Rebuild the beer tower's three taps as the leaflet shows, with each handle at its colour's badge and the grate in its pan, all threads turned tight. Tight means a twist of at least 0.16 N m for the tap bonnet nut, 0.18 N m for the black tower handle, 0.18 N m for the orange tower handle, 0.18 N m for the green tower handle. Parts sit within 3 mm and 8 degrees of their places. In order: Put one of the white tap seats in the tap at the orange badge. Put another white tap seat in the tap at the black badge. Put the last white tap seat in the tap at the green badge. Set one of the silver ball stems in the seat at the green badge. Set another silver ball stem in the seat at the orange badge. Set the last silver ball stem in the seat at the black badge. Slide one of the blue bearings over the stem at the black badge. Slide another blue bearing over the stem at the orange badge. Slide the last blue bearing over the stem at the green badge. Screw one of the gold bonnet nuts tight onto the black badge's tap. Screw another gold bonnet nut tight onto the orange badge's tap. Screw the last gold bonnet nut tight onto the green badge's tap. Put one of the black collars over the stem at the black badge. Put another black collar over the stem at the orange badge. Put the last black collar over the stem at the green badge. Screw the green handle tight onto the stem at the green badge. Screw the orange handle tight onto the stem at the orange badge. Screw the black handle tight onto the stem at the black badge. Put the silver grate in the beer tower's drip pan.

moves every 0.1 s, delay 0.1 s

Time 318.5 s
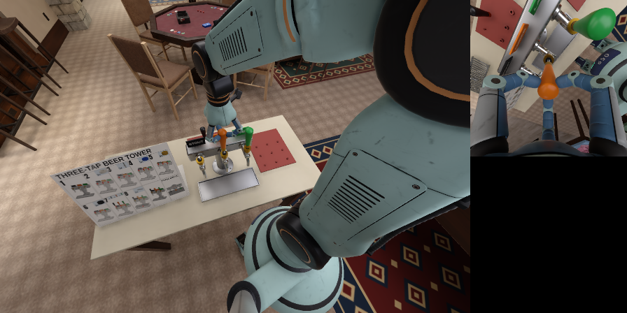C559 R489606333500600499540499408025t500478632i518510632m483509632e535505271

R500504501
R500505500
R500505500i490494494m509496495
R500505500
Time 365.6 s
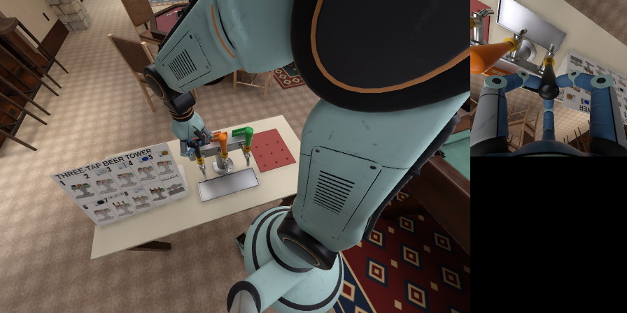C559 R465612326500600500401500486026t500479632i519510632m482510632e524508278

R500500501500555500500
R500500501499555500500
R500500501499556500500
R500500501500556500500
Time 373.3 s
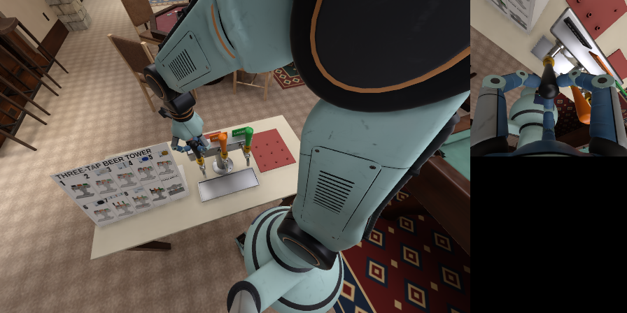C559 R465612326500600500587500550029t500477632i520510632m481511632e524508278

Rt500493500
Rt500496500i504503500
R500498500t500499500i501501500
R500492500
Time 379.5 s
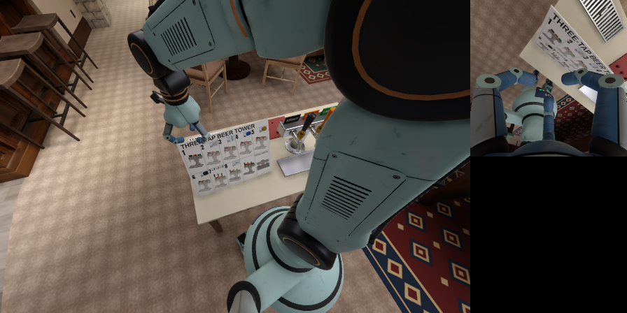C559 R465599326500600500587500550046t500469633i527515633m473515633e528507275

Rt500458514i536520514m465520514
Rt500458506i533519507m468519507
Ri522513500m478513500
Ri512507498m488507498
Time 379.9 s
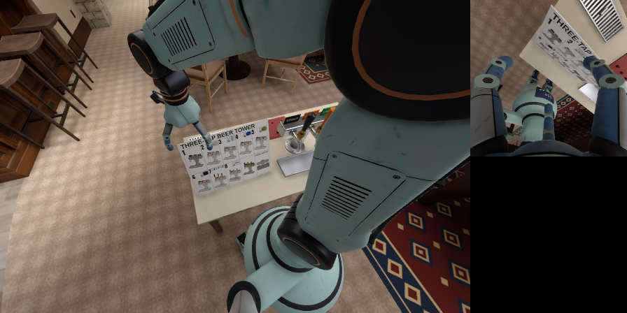C559 R465599326500600500587500550131t500424648i563536648m437536649e528507275

hold
hold
R499504510500497500500t500508500i493496499m507496499
R497508521500491500500t500514500i489494500m510494500
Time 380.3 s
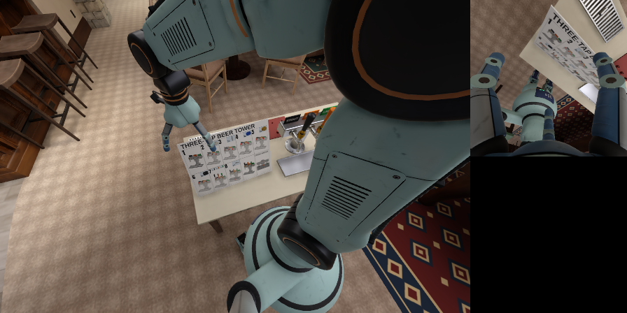C559 R465599326500600500586500550142t500419647i571541647m429541647e528507275

R491514533500479500500m509495500
R486518540500467500500t500508499i491495499m509495499
R482520542501459500500t500505500i490494500m509495500
R481520541501455501500t500504500i490494500m509495500
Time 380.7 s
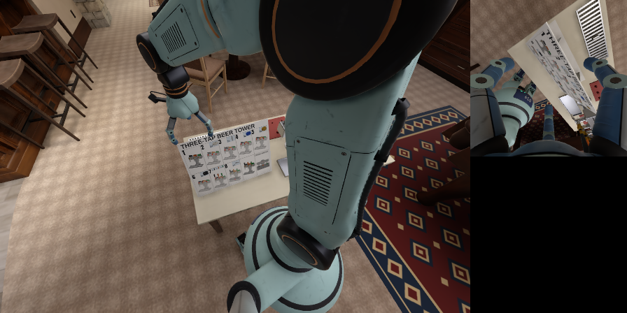C559 R461605341501600499562500578117t500434646i557533647m443533647e520510284

R483520539501454501500t500505500i489494500m510494500
R487521537501454500500t500506500i490494500m509494500
R493522537501454500500t500508500i490494500m509494500
R499523537500454501500t500508500i490494500m510494500
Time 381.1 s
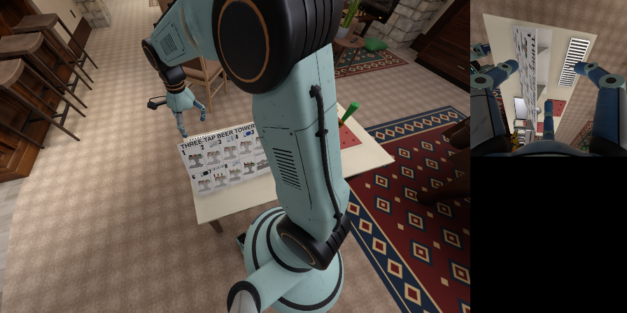C559 R454614358501600500498500600094t500440647i545526647m454526647e509519297

R506523535500454501500t500509500i490494500m510494500
R511524532501454500500t500508500i490494500m510494500
R513525530501454500500t500508500i490494500m511494500
R515525530501454501500t500511500i489494500m511494500
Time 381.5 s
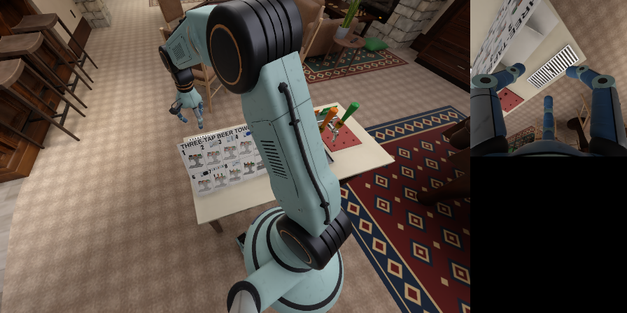C559 R457624373500600499435501576069t500451647i533519647m465520647e505527308

R516527529501454501500t500512500i490494500m511494500
R516529527501454500500t500512500i495497500m505497500
R513531526501454500500t500512500i496498500m505497500
R511535526501454500500t500509500i499500500m502499500
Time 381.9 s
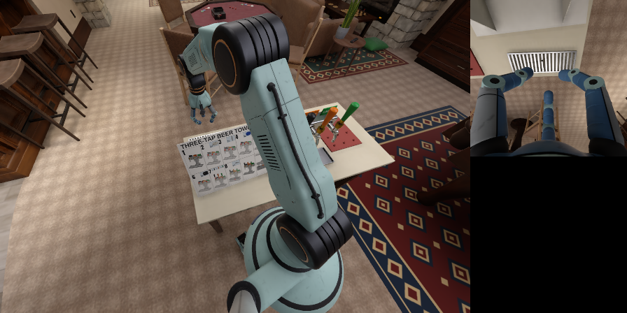C559 R464637385500600500401500517044t500465647i523513647m476514647e505535318

R508540523501454500500t500506498i490494496m511494496
R505543520501455500500t500504500i499499500m501500500
R503545514501458500500t500507498i492495497m508496497
R502546509501462500500t500502501i504502502m496502501
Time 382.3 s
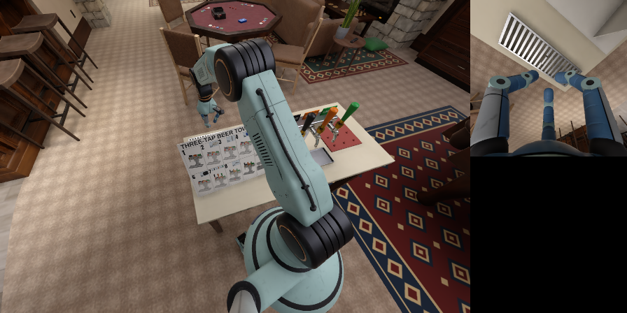C559 R467654395500600500413500452030t500474646i518511645m482511646e504547328

R500536504501475500500
R500524500501488500500
R499512499
R500506499500499500500
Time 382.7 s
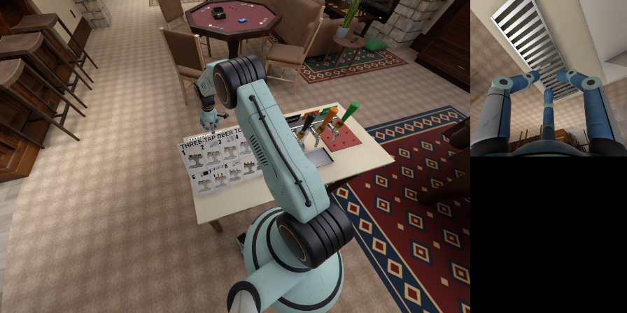C559 R467668396500600500432500427033t500475647i521512647m479512646e502557333

R500502500
hold
hold
hold
R500509500
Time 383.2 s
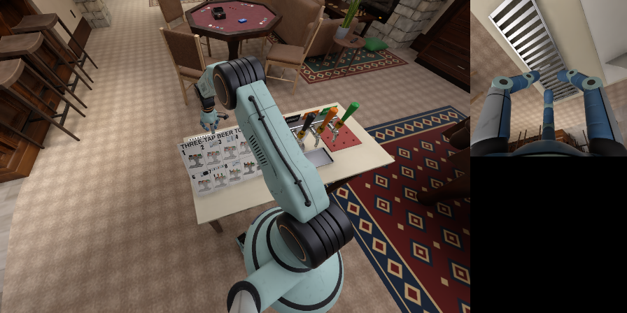C559 R467669396500600500432500426034t500475647i521512647m479512646e502558333

R499518500
R499524500
R499526500
R500526500
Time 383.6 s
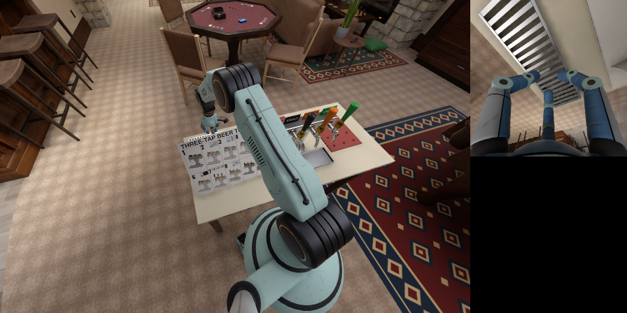C559 R467677396500600500432500426034t500475647i522512647m479512646e501562335

R500525500
R500522500
R500516500
R500511500
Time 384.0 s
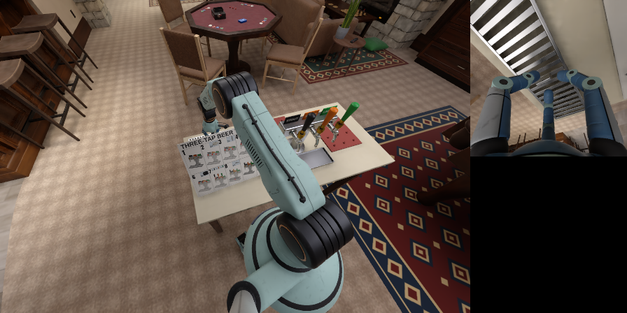C559 R467687396500600500432500426034t500475647i522512647m479512646e499569337

R500508500
hold
R500501500
Rt500505500i495497500m504498501
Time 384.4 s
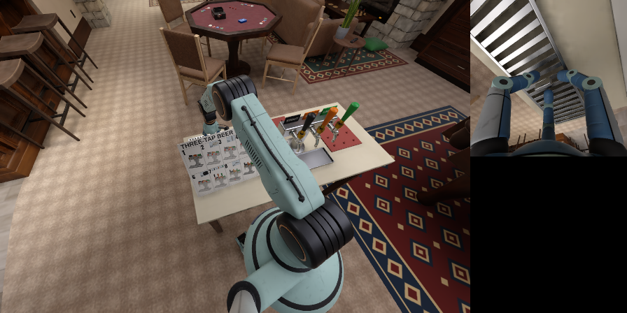C559 R467690396500600500432500426034t500475647i522512647m479512646e499572338

hold
Rt500505500i495497500m504498500
Rt500505500i495497500m505497500
Rt500505500i495497500m505497500
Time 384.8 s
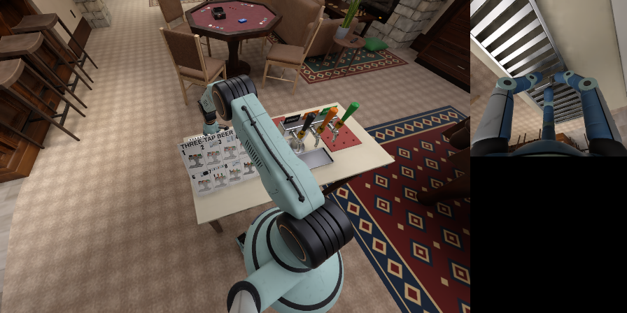C559 R467690396500600500432500426024t500481647i517509647m482510647e499572338

Rt500505500i495497500m505497500
Rt500505500i494497500m506497500
Rt500505500i494497500m506497500
Rt500505500i494497499m506497499
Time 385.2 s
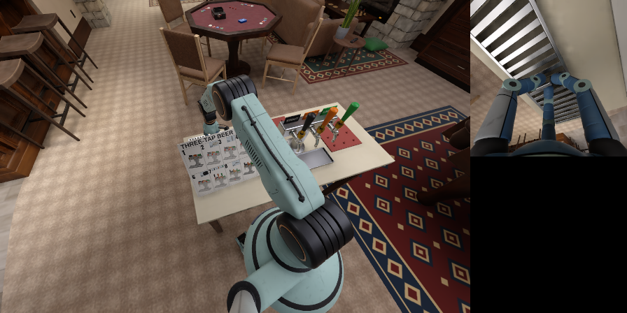C559 R467690396500600500432500426010t500487647i511506647m488507647e499572338

Rt500502500i497499499m502498499
Rt500505497i492495495m508495495
Rt500510494i486492491m514491491
Rt500513492i482490488m518489488
Ri484491489
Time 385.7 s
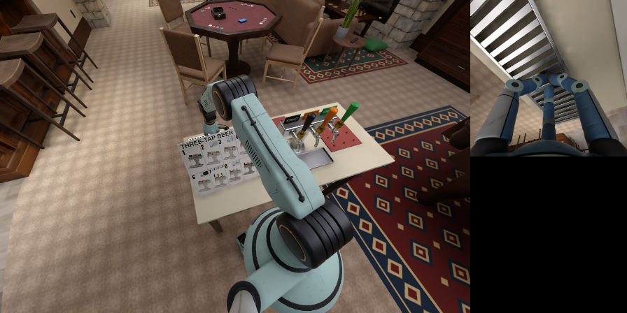C559 R467690396500600500432500426005t500489647i508505647m491506647e499572338

Rm516489489
Ri486492490
Ri486492491
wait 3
R500499500m515488490
hold
hold
R500494500
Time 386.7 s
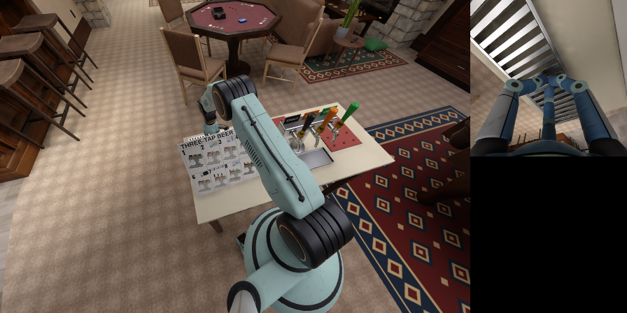C559 R467690396500600500432500426003t500490646i507504646m491506647e499572338

R500488500
R500484500m515487489
R500480500i488494492
R500471500
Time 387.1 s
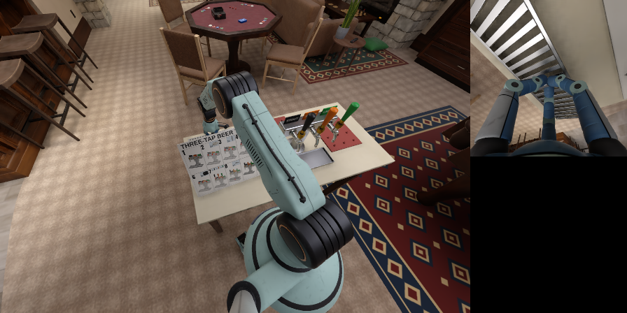C559 R467685396500600500432500426002t500490646i505503645m491506647e499569337

R500464500
R500456500
R500450500i490495493m515486488
R500447500
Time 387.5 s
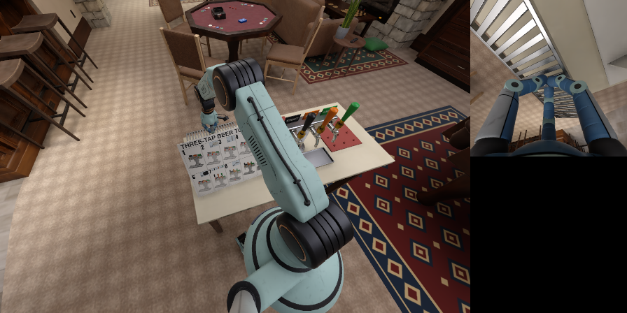C559 R467668396500600500432500426002t500490646i505503645m491506647e501559333

R500447500
R500447500
R500447500t499513493i491495495m514485489
R500447500
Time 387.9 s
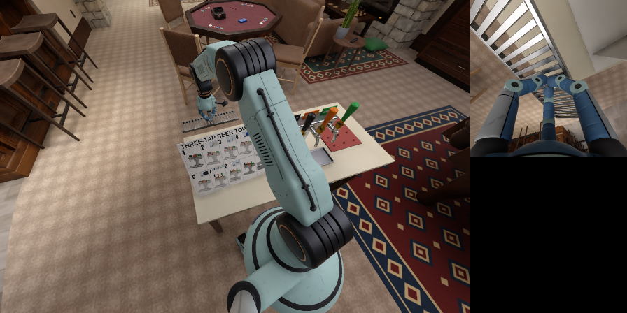C559 R467645396500600500432500426002t500489646i505502645m491505647e504547328

R500446501
R500448501
R500447500
R499447500
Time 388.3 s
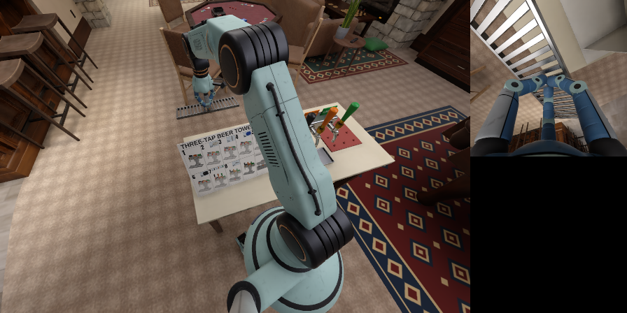C559 R467622396500600500432500427002t500489646i505502645m491505647e507539323

R499446500t499513493i492496495m515485488
R500448500
R500449501
R500454501
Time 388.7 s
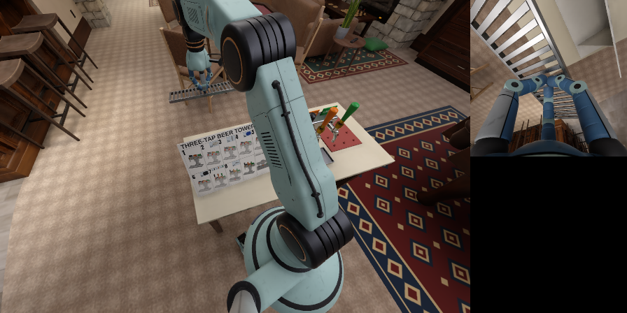C559 R467599396500600500432500427002t500489646i505502645m491505647e509536320

R500463500t499513493i493497496
R500472500
R500480500t499514492
R500490500
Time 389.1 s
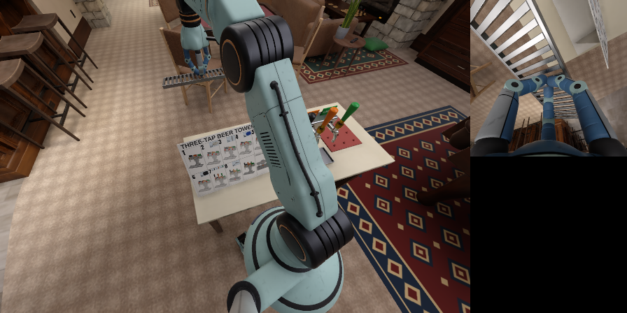C559 R467585396500600500432500427002t500489646i505503645m491505647e508537321

hold
Rt499514493i494497497m515484488
R500499500t499514492
hold
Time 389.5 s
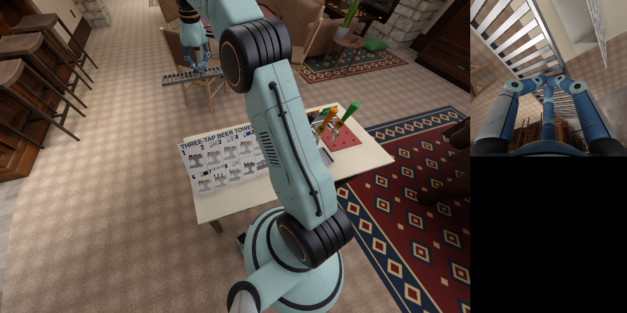C559 R467583396500600500432500427002t500489646i505503645m491505647e508538322

hold
Rt499513492i495497497m515484487 B499498500
Rt499513492 B498496500
Rt499513492 B497494500
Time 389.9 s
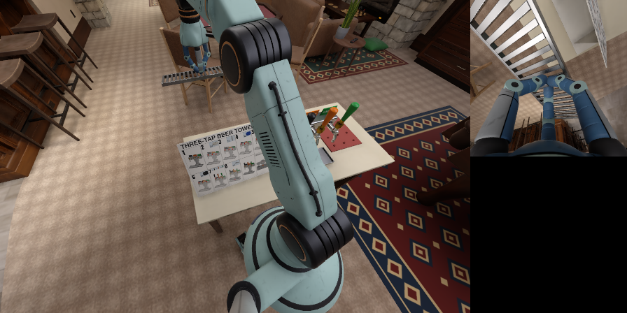C559 R467583396500600500432500427002t500489646i505503645m491505647e508538322

Rt499514492 B496491500
Rt499514492i495498497 B495488500
Rt499514492 B494486500
Rt499514492 B493483500
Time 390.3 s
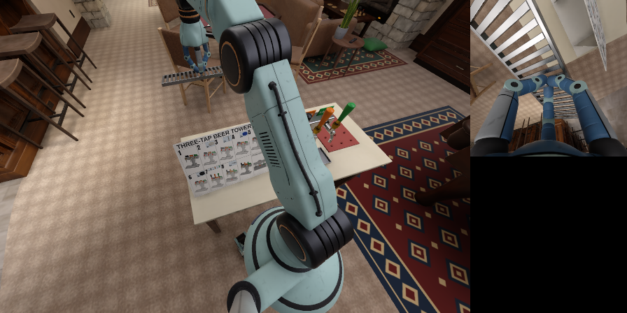C559 R467583396500600500432500427002t500489646i505503645m491505647e507538322

Rt499514493i496498498 B492481500
Rt499514492 B490479500
Rt499514492 B489476500
Rt499514492 B489474500
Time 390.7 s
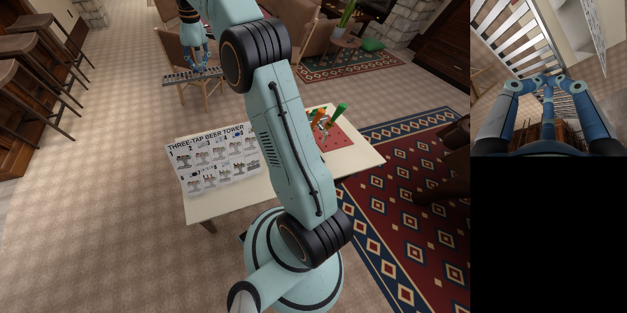C559 R467583396500600500432500427002t500489646i505503645m491505647e507538322

R501499500t499514492 B488472500
Rt499514492 B487471500
Rt499514492 B486469500
Rt499514492 B485468500
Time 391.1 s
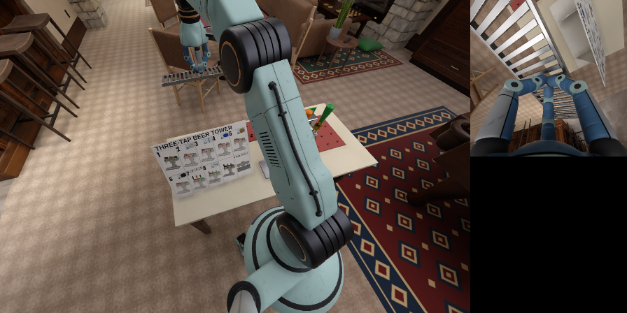C559 R467583396500600500432500427002t500489646i505503645m491505647e506538322

Rt499514492 B485465500
Rt499514492 B484464500
Rt499514492 B484463500
Rt499514492 B483463500
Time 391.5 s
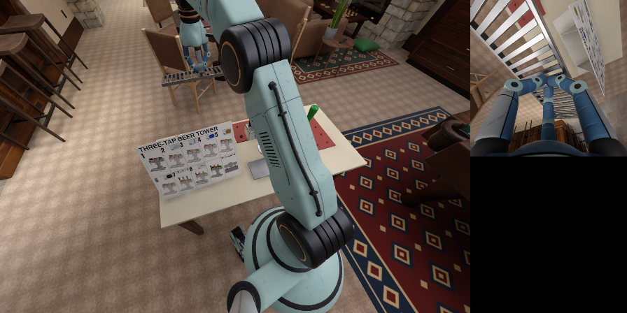C559 R467583396500600500432500427002t500489646i505503645m491505647e506538321

Rt499514492 B483462500
Rt499514492 B483461500
Rt499514492 B482459500
Rt499514492 B482459500
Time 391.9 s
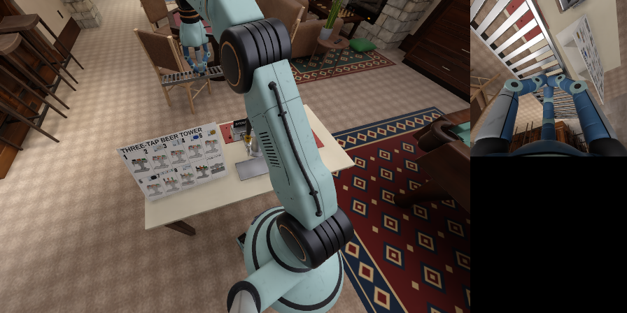C559 R467583396500600500432500427002t500489646i505503645m491505647e506538322

Rt499514492 B482460500
Rt499514492 B482460500
Rt499514492 B482460500
Rt499514492 B482460499
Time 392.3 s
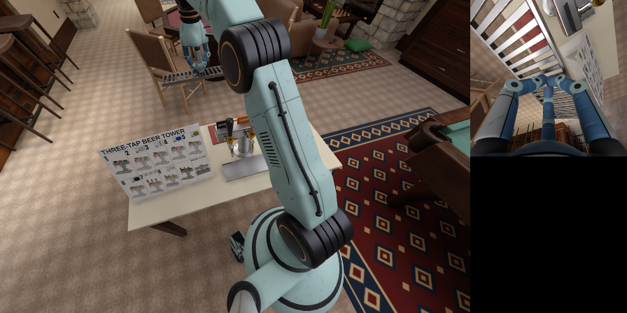C559 R467583396500600500432500427002t500489646i505503645m491505647e506538322

Rt499514492 B483462499
Rt499514492 B484462500
Rt499514492 B484463500
Rt499514492 B484464500
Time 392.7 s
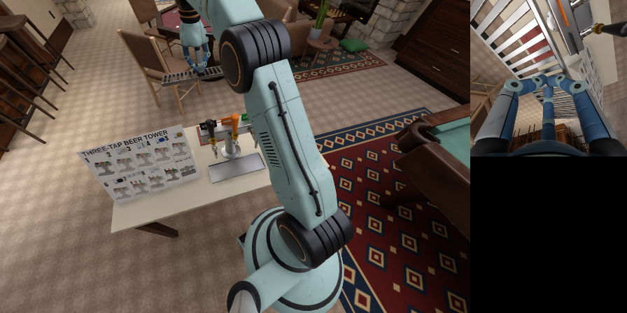C559 R467583396500600500432500427002t500489646i505503645m491505647e506538322

Rt499514492 B484465500
Rt499514492 B485467500
Rt499514492 B486468500
Rt499514492 B487470500
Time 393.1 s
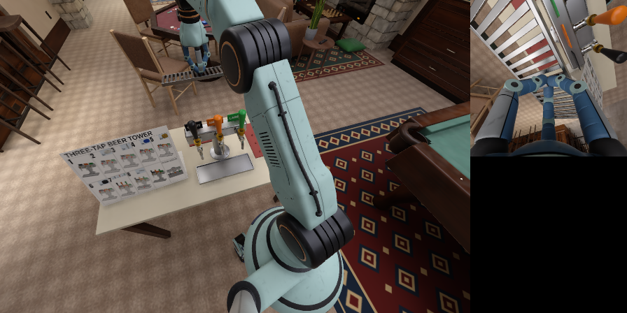C559 R467583396500600500432500427002t500489646i505503645m491505647e506538322

Rt499514492 B488472500
Rt499514492 B488474500
Rt499514492 B489475500
Rt499514492 B490478500
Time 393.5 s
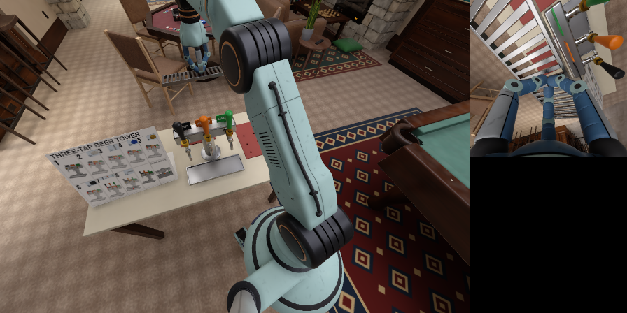C559 R467583396500600500432500427002t500489646i505503645m491505647e506538322

Rt499514492 B491480500
Rt499514492 B493483500
Rt499514492 B494486500
Rt499514492 B495488500
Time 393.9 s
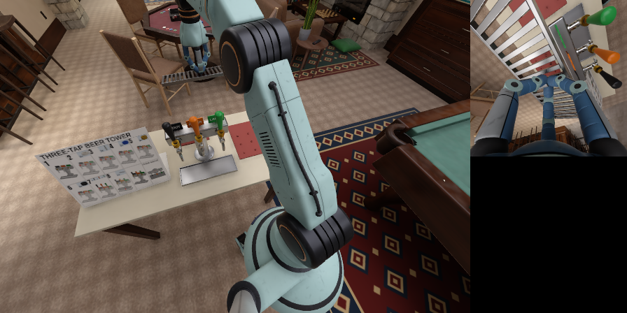C559 R467583396500600500432500427002t500489646i505503645m491505647e507538322

Rt499514492 B495490500
Rt499514492 B497493500
Rt499514492 B498496500
Rt499514492
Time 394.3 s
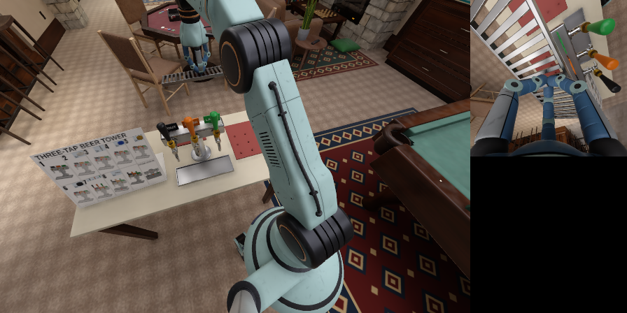C559 R467583396500600500432500427002t500489646i505503645m491505647e507538322

Rt499514492
Rt499514492
Rt499514492
Rt499514492
